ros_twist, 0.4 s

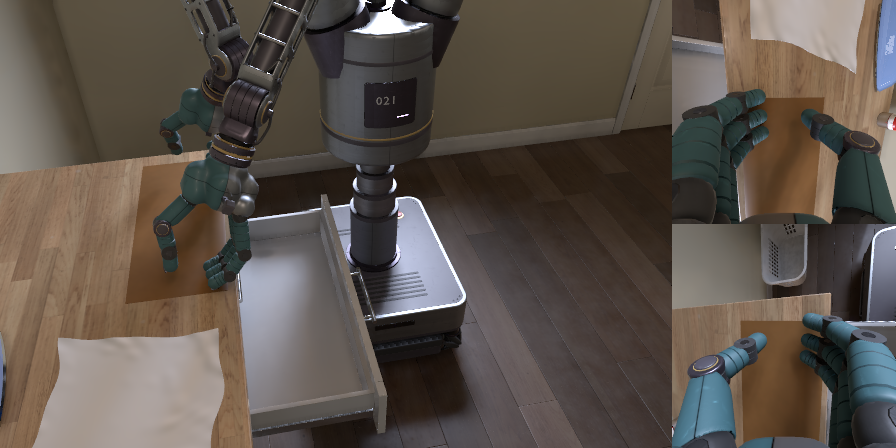R 262 -548 967, -38 -35 -86, 0 92 -38, 60, tips 0 -45 232, 37 43 234, 0 43 234, -37 42 234. L 697 -559 963, 29 -44 -85, 0 -89 45, 59, tips 0 45 232, 37 -43 235, 0 -42 234, -37 -41 234. Camera 1678 -430 1831, -76 13 -63, 19 98 -2

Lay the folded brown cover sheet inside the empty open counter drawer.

right_twist: {linear: {x: 0.000, y: 0.000, z: -0.008}, angular: {x: 0.00, y: 0.00, z: 0.00}}
right_gripper: {position: 0.060}
right_thumb: {thumb_x: 0.000, thumb_y: 0.000, thumb_z: 0.000}
right_index: {index_x: 0.000, index_y: 0.000, index_z: 0.000}
right_middle: {middle_x: 0.000, middle_y: 0.000, middle_z: 0.000}
right_ring: {ring_x: 0.000, ring_y: 0.000, ring_z: 0.000}
left_twist: {linear: {x: -0.001, y: 0.002, z: -0.007}, angular: {x: 0.00, y: 0.00, z: 0.00}}
left_gripper: {position: 0.059}
left_thumb: {thumb_x: 0.000, thumb_y: 0.000, thumb_z: 0.000}
left_index: {index_x: 0.000, index_y: 0.000, index_z: 0.000}
left_middle: {middle_x: 0.000, middle_y: 0.000, middle_z: 0.000}
left_ring: {ring_x: 0.000, ring_y: -0.003, ring_z: 0.001}
